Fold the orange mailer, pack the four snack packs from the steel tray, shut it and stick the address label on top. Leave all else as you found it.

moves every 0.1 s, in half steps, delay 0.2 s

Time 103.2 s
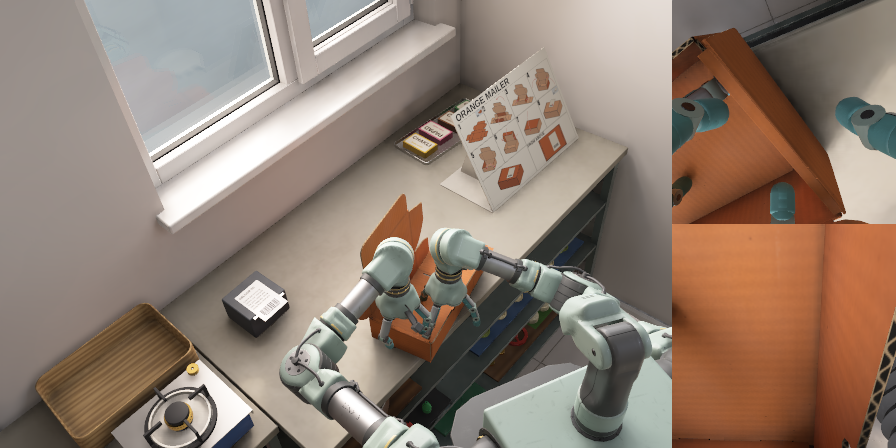C544 R523820485488599493540498408142t500417646i571541647m420547643e593784467 L498804470500600500439500421073t500544647i538477647m462477647e455762418

R528516494491526494500m502498496 L512498513500520500500
R526516495491522496500t500510503m504497500 L510498510500518500500
R524516495491518496500m506497505 L510498508502514500500
R517514495489514496500t500511503m506497506 L507498506502510502500
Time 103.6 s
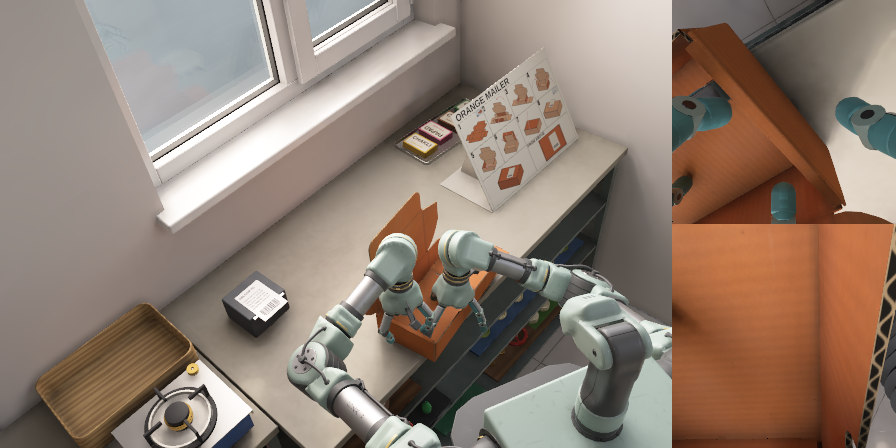C544 R527820484487599494528498404142t500417646i571541647m423544640e598784468 L500804472501600500429500429073t500544647i538478647m462478647e458764420

R513514497m505497505
Rt500512504
hold
hold
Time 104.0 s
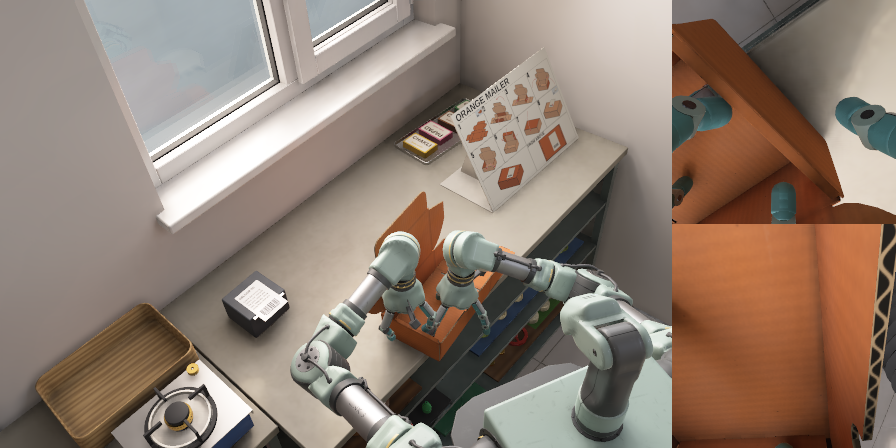C544 R528820484487599494523497403142t500416646i571541647m428542646e599784469 L500804473500600500426500433073t500544647i538478647m462478647e459764420

R504514499497502485500t500513505 L502478500t500504500i504498500m496498500
R500514500501500476500 L502462498500498500500
R500514500502500472500 L497458485500490500500t500508500i507496500m493496500
R500514498499502477500 L489472467500480500500
R502516498497502483500 L483482455500474500500
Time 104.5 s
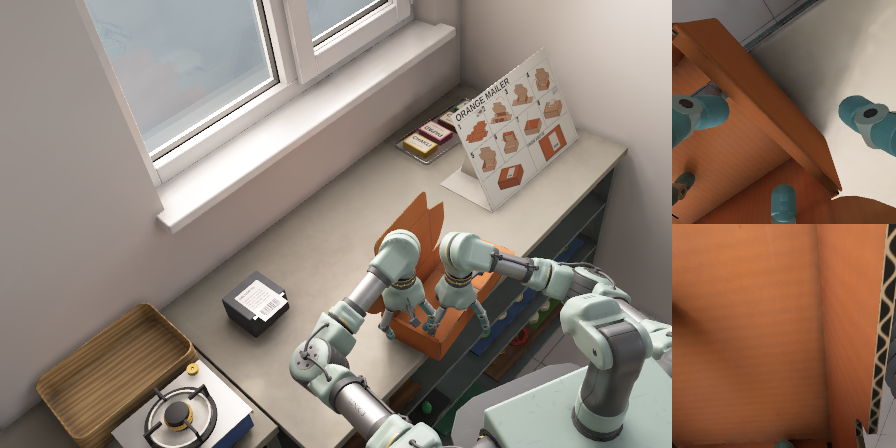C544 R528820484492600497524499403142t500418647i571541647m429541646e597782469 L500801473500600500426500433078t500547647i541476647m460476647e458762421

R502516498497502485500t500510503 L483486455500474498500
R507516497496504489500t500509502 L489490473
R509516496493510492500t500508502 L495494493498498500500e498506498
R513518497495514495500t500507502 L500498510498510500500e512512509
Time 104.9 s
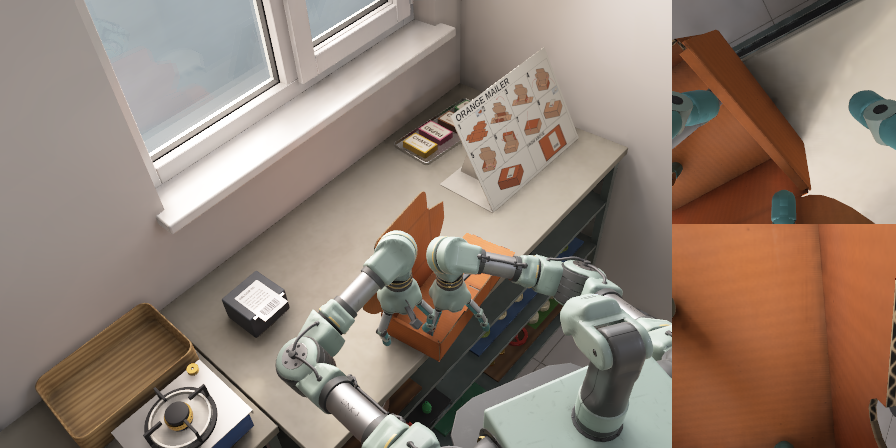C544 R527820485502600501523501403142t500421648i571541647m428542646e593778470 L498797467500600501436500423089t500553647i546474647m455474647e452756417

R517518497495518495500t500506502m501498501 L502498519498516500500
R520518500495522493500 L502498521500518500500
R520516500495522493500t500506502 L504498521500518500500
R520516502495522495500t500506502m501496502e502506498 L504498519500516500500
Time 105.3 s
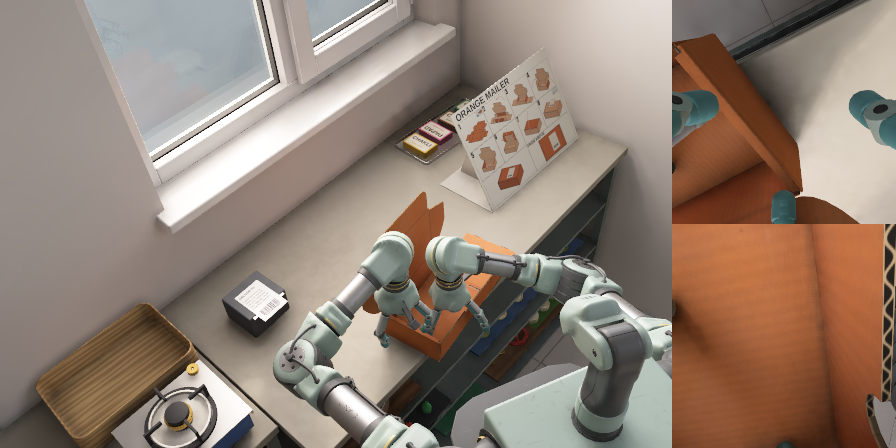C544 R528820484502600500518500402142t500420647i571541647m429543646e594777471 L497796467500600500433500426090t500553647i546474647m455474647e453757418

R518516502495520495500m502494503e503510497 L503500517500514500500
Rt500505502 L504498511
Rm504493503
Rt500505502m505492503
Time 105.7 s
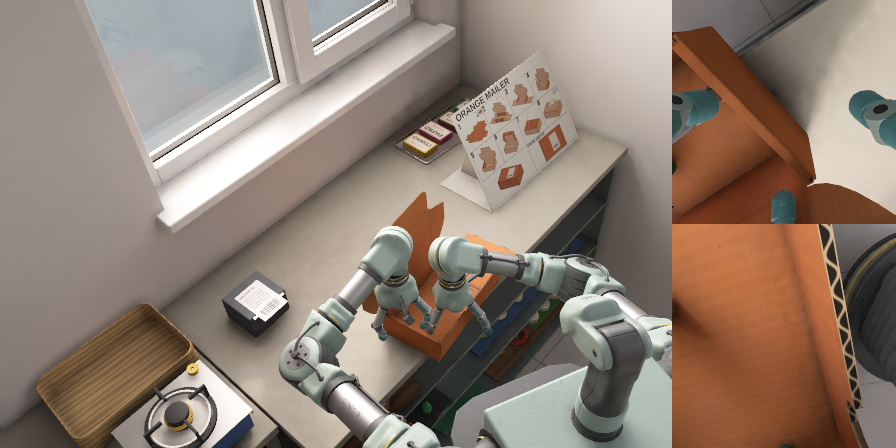C544 R529820484502600500509500400142t500419647i571541647m427545645e595777471 L497796470501600500427500432090t500553647i546474647m455474647e455758419

Rm505491503
Rm505490503
Rt500505501m506491503
Rm506491503
Rm507491504
Rt500505502 L502498500
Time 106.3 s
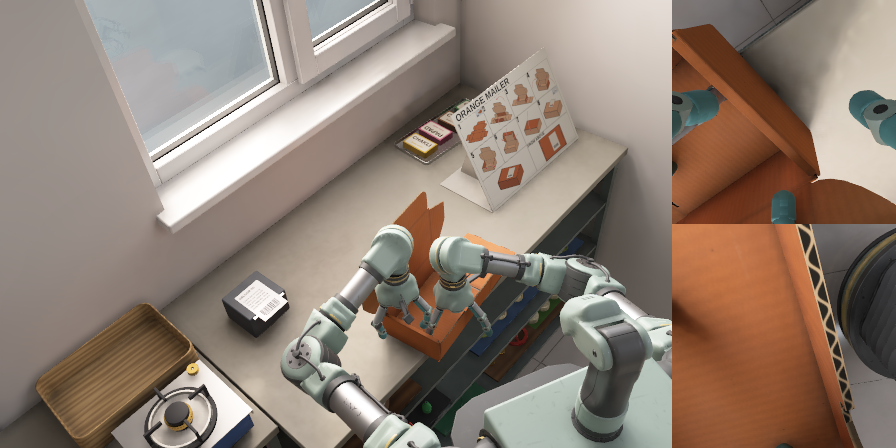C544 R529820484502600500507500400142t500418646i571541647m427542645e595777471 L497796471501600500426500433090t500553647i546474647m455474647e455758419

Rm508491504
hold
Rm508491504
Rm509491504
hold
R508510500499508494500m509491504
R500502492503514495500m509491504
R497498483508524493500m510491504
R501496476508536491500t500504502
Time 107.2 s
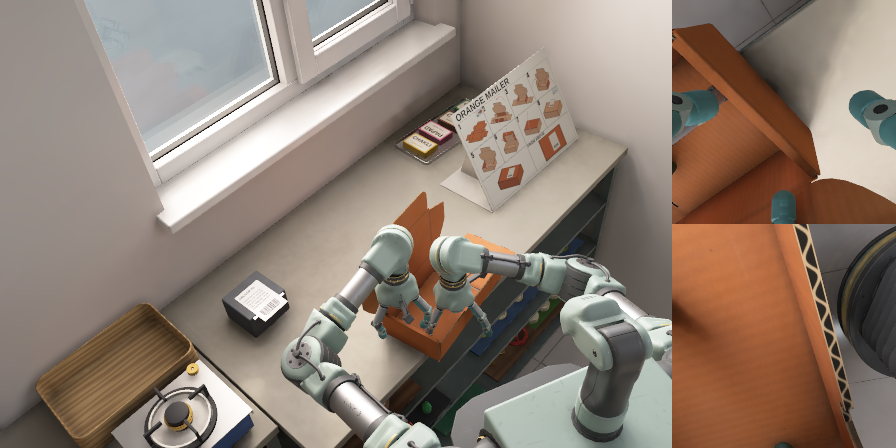C544 R529820484502600500506500400142t500419647i571541647m428541646e595777471 L497796471500600500426500433090t500553647i546474647m455474647e455758419

R510498471506544491500t500500501m507491504
R514502472502548492500t500496499m504492503
R514504472501546494500t500496498
R512506474501544494500t500497498m502494502 L502498500
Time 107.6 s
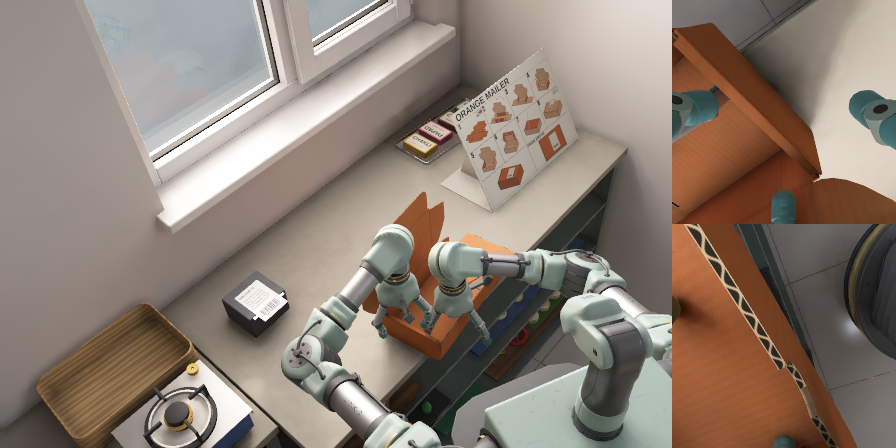C544 R529819480504600502486503401142t500422649i571541647m433539648e595774472 L498796471500600500426500433090t500553647i546474647m455474647e455758419

R509506477501538494500m501495501
R508506481501532494500
R505506485501528494500m500496501
R505506487501524494500m499496501e494500499
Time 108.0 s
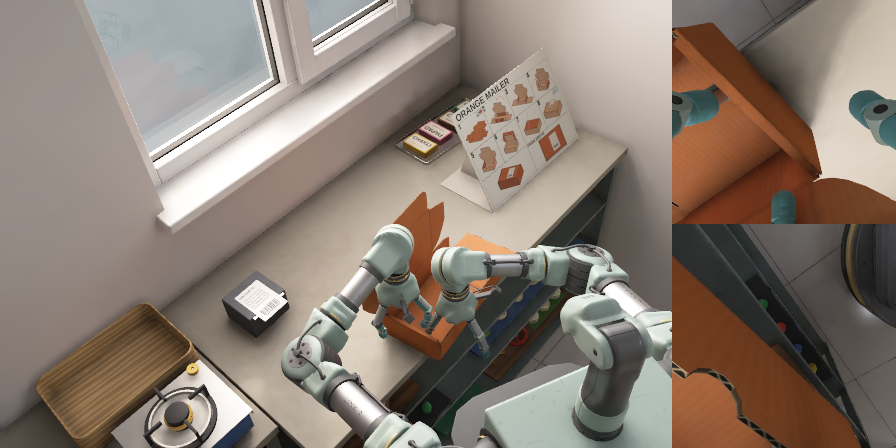C544 R531819475505600500463502407142t500418647i571541647m433539648e597771474 L498796471500600500426500433090t500553647i546474647m455474647e455758420

R505506487501522494500m499496500
R503506486499520496500m499497500
R502506490499516496500m499497500
R503504495m498498500
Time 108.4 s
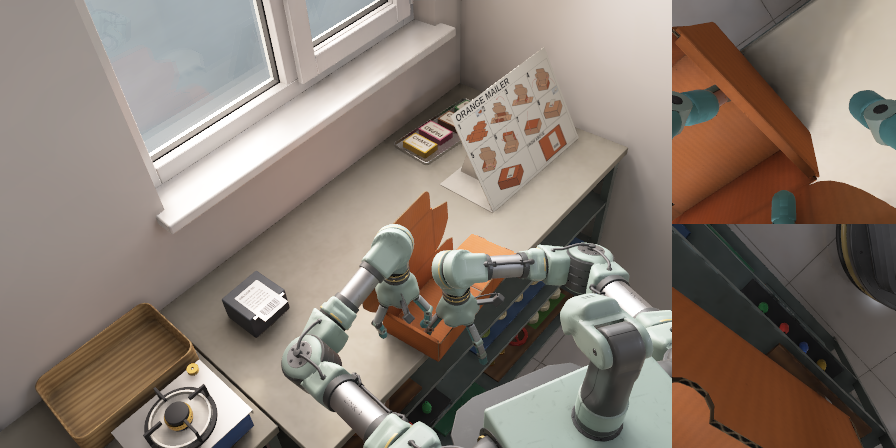C544 R531819473505600500452502413142t500418646i571541647m431539648e597770474 L498797472500600500426500433090t500553647i546474647m455474647e455758420

R503504496501504494500
Rm497499499
hold
Rt500500501m497500499
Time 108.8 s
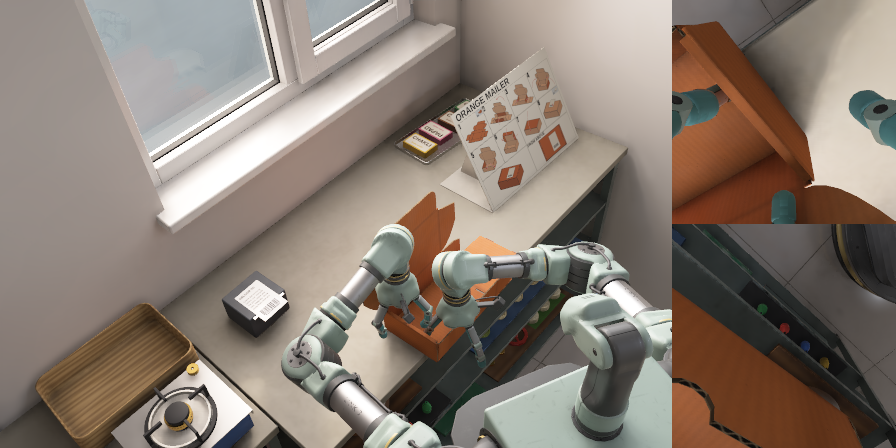C544 R531819472505600499447502415142t500418646i571541647m431538648e597769475 L498796472500600500426500433090t500553647i546474647m455474647e455758420

R502504498501504496500m497501499
R503504495501510496500
R503504495501510496500m498501499
Rt500501500m498501499
R502500502499500496500m498501499
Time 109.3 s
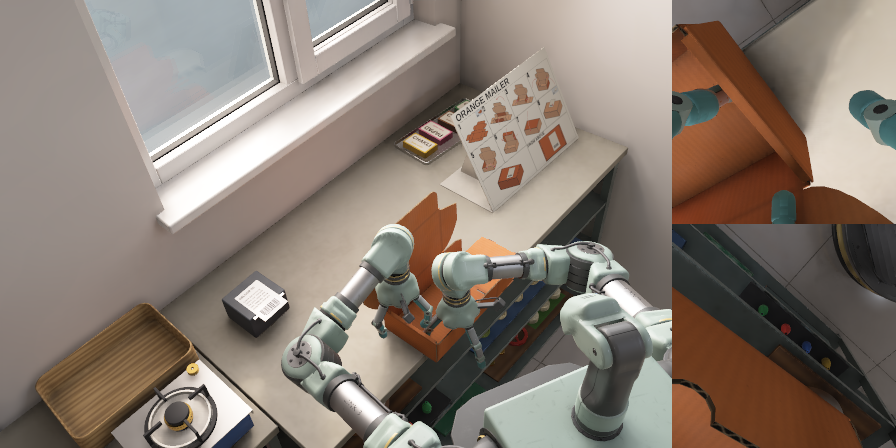C544 R531819471505600500445503417142t500418647i571541647m429540647e597769475 L498797472500600500426500433090t500553647i546474647m455474647e455758420

R499490512499488496500
R505466526501484496500t500500499
R519430537m499501500
R533400540m501501500
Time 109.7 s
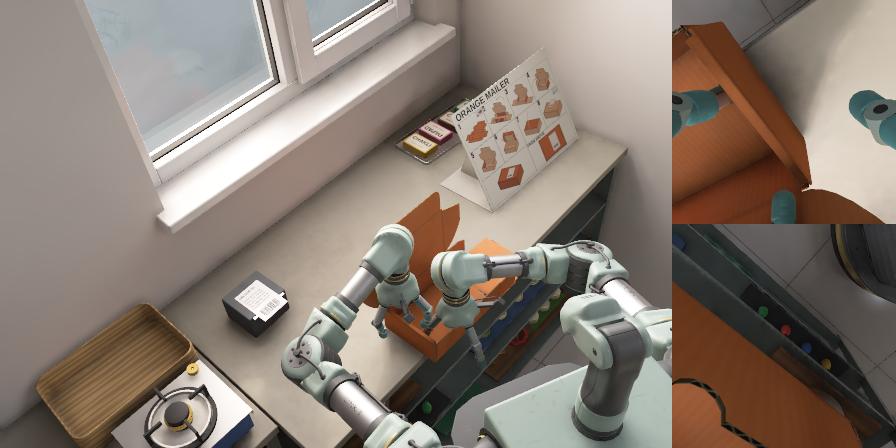C544 R531818473507600499449503414142t500419647i571541647m428541646e597768475 L498797472500600500426500433090t500553647i546474647m455474647e455758419

R542384535500498500500e532412523
R556400534500496502500e547430518 L510496502t500501500i501499500m498499500
R577430541501492504500e575466512 L523498509500496502500
R598464551503488505500e597494506 L537498518500494500500t500503500i502499500m497499500
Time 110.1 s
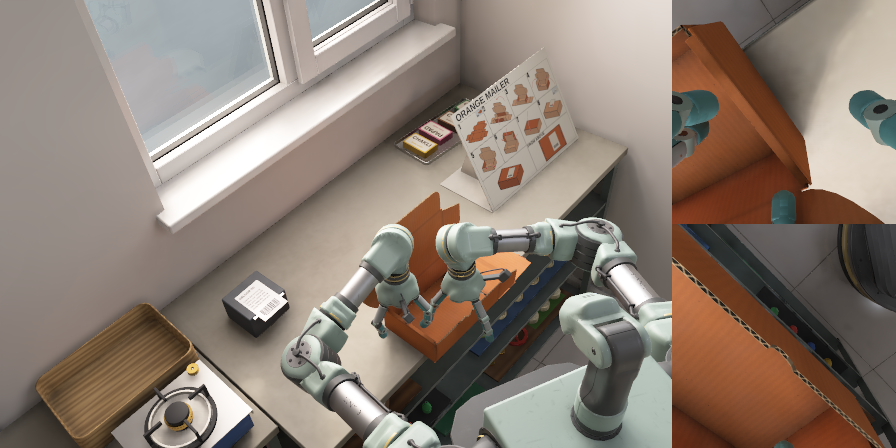C544 R536802479507600500451504413142t500418646i571541647m429541646e600756478 L498797472500600500426500433090t500553647i546473647m455474647e455758419

R610486558503484507500e609520498 L544498522500492500500i502499500m498499500
R614496561503482507500t500506501i495497500m505497501e606530492 L548498526500492500500t500505500i504498500m496498500
R614498559503482507500e605534485 L548498535
R612500558503484507500t500505500i491495499m509495500e598534480 L549500541t500505500i505497500m495497500
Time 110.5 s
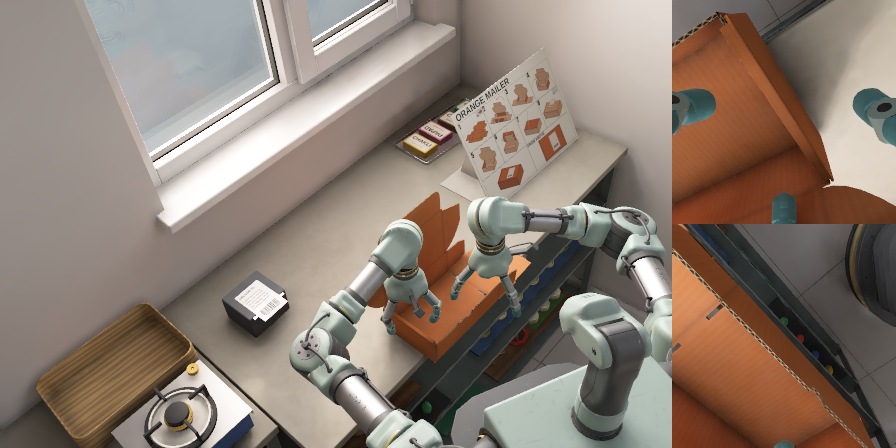C544 R555796490503600502459503409142t500420647i570540647m430541647e621754479 L504797475500600499429500430097t500557647i548472647m451472647e461757424

R612500558503484507500t500503500i497498500m503498500e595534475 L548502545
R612500558503484507500t500508500i497498500m503498500e585530473 L548502545502500500500t500505500i505497500m495497500
R614500559505482507500t500507500i496498500m503498500e580532470 L550502545
R592500546503486505500t500501500i496498500e561526474 L539500537
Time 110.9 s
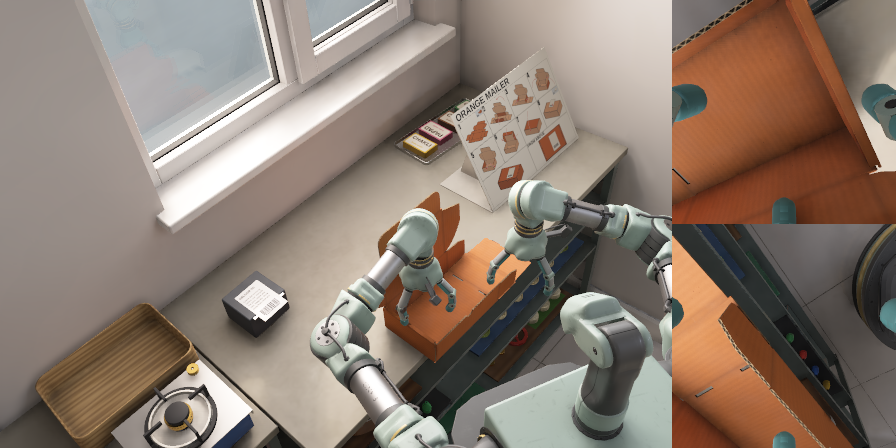C544 R572796499498600503467502406130t500426647i563536647m437537647e635758477 L512797482500600499429500429106t500561647i553469647m447469647e469757429

R556498526t500500499m503498500 L524498521
Ri501500500m499500500
Rt500508501i487493501m511493501
Rt500501500i499500499m501499499
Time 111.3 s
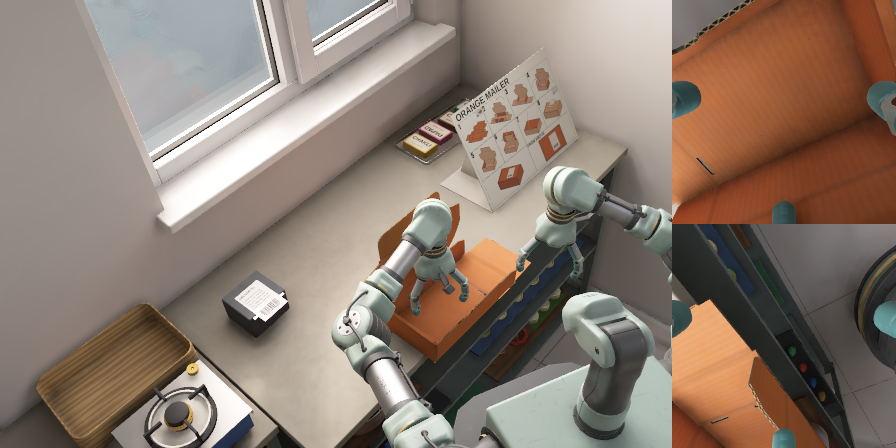C544 R587797507495600504474502403122t500431647i559534647m440534647e647762472 L519797489500600499429499429113t500564647i555468647m444468647e478758434

Rt500511501i487492501m513493501
Rt500498499i505503499m496503499
hold
R498496498 L499496496
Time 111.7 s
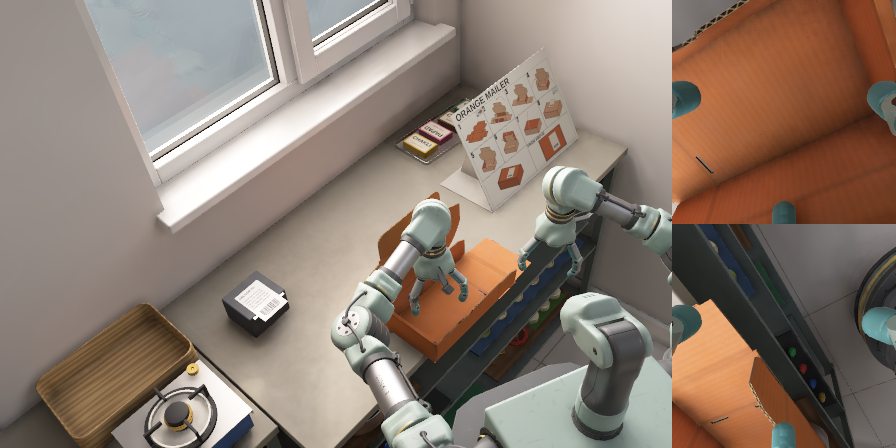C544 R587797507495600504474503403104t500439647i551529648m448530648e647762472 L518798489500600500429500429113t500564647i555468647m444468647e479758434

L497496495
Rt500499500i502501500
hold
hold
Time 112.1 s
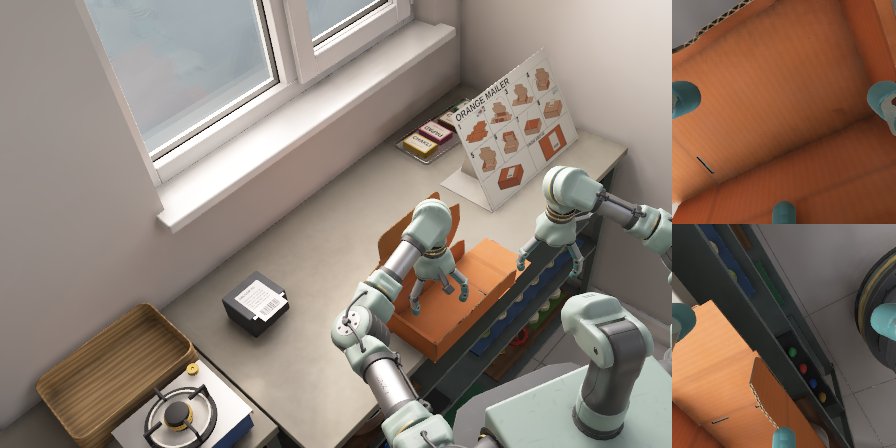C544 R587796507495600504474503403118t500433646i558533647m442534647e647762472 L518797488500600500429500429113t500564647i555468647m444468647e478758434

hold
R499496496
R501496494 L501496494 B501500500
R502496492 L502496492 B502500500
R504496491 L504498489 B504501500
R505498487 L505498487 B506501500
R508498483 L506498483 B508501500
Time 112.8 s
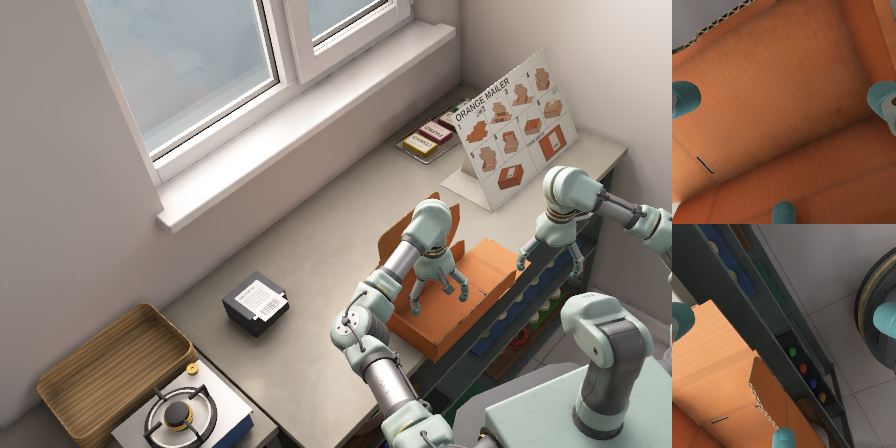C544 R587796507495600504474503403119t500432646i559534647m442534647e647762472 L518797488500600500429500429113t500564647i555468647m444468647e478758434

R508498479 L508498481 B509501500
R511496478 L511498478 B510502500
R512496474 L514496472 B511502500
R514496470 L514496470 B513502500
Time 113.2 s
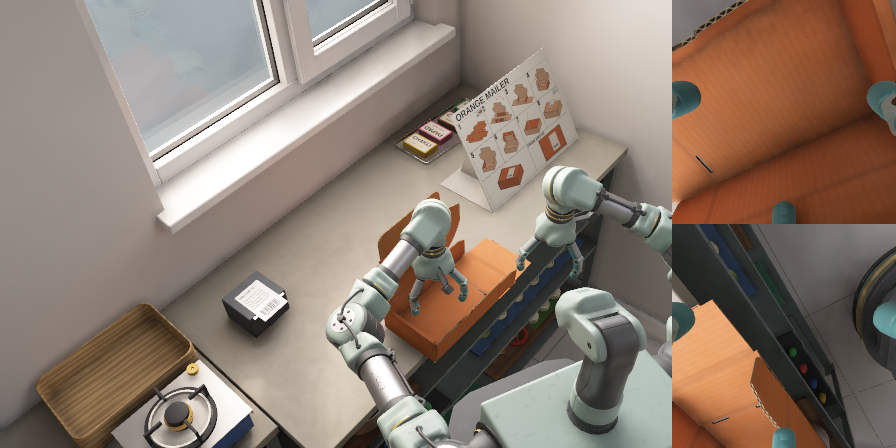C544 R587796507495600504474503403119t500432646i559534647m442534647e648761474 L518797489500600500429500429113t500564647i555468647m444468647e475758436

R517496469 L515496468 B514502500
R517498469 L517498469 B515503500
R517498467 L517498467 B516503500
R518496463 L518496463 B517503500
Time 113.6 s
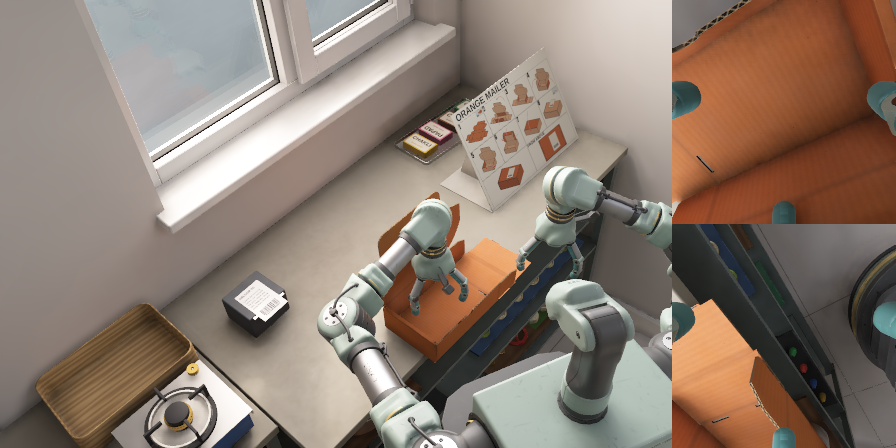C544 R587796507495600505474503403119t500432646i559534647m442534647e650760477 L518797489500600500429500429113t500564647i555468647m444468647e470757441

R520496463 L518498463 B517503500
R520498463 L520498461 B517503499
R520498461 L520498461 B518503499
R518496461e524506485 L520496461 B518503500
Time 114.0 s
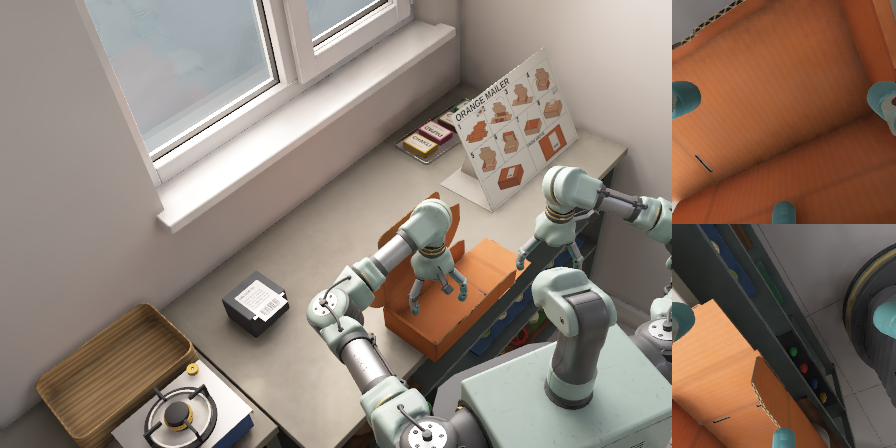C544 R587796507495600505474503404119t500432646i559534647m442534647e652759480 L518797489500600500429500429113t500564647i555468647m444468647e465756446

R518496463 L518496463 B517503500
R518496463 L518498463 B517502500
R520496463 L518498463 B516502500
R520498465 L520498465 B516502500
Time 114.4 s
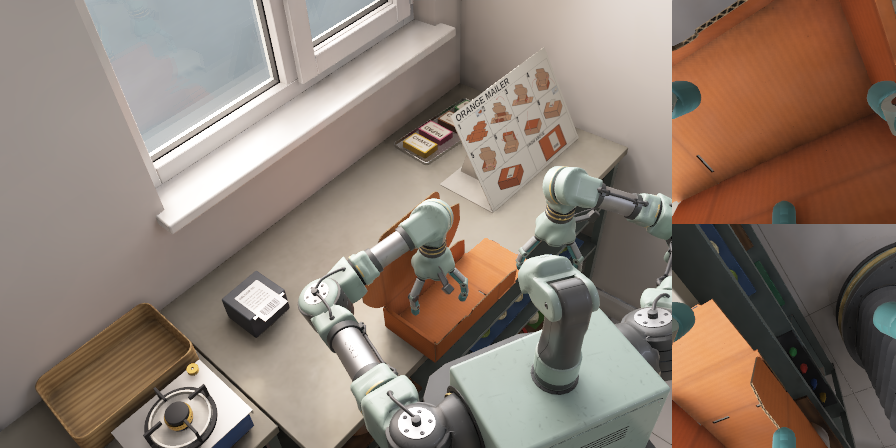C544 R586796507495600505474503403119t500432646i559534647m442534647e652760483 L518797489500600500429500429113t500564647i555468647m444468647e461755451

R517498469 L517498467e502504500 B515503500
R515496468 L515496468e502504500 B514503500
R512496472 L512498472e502504500 B512502500
R512496474 L512496474e502502500 B511502500
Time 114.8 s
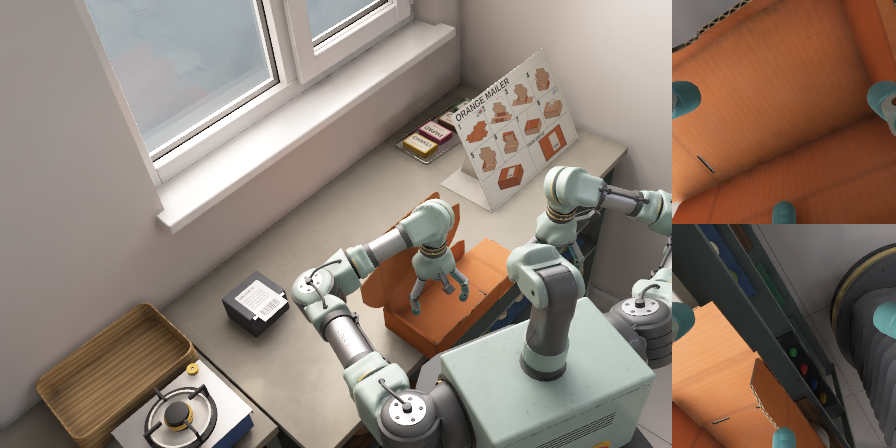C544 R587796507495600505474503404119t500432646i559534647m442534647e654759486 L518797489500600500429500429113t500564647i555468647m444468647e458753457

R511496476 L513496476 B510501500
R510498480 L510496480 B509501500
R508498483 L508498483 B507501500
R505498487 L505498487 B505501500
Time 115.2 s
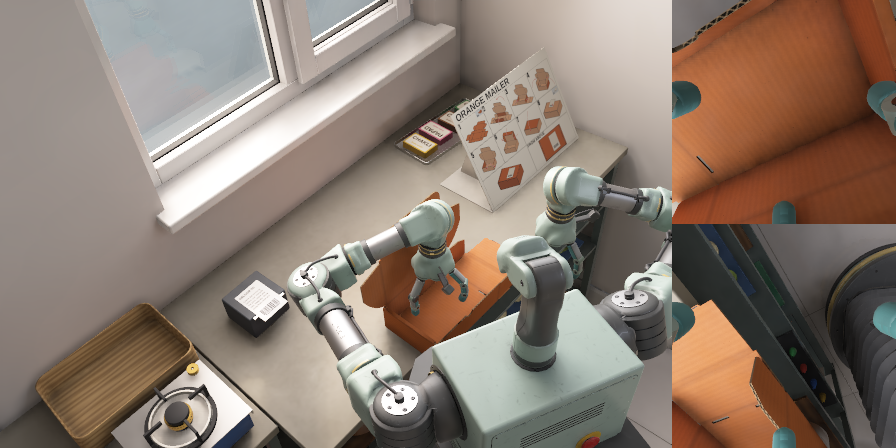C544 R587796507495600504474503404119t500432646i559534647m442534647e654758487 L518797488500600500429500429113t500564647i555468647m444468647e456753461

R502496488 L502498488 B504501500
hold
L501498496
hold
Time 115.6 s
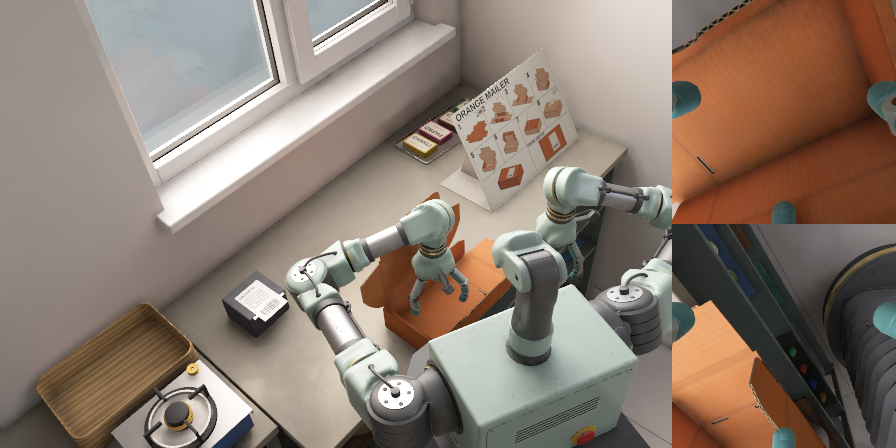C544 R587796507495600504474503404119t500432646i559534647m442534647e655757488 L518797488500600500429500429113t500564647i555468647m444468647e455753463

hold
hold
hold
R498514498 L496536499500502500500
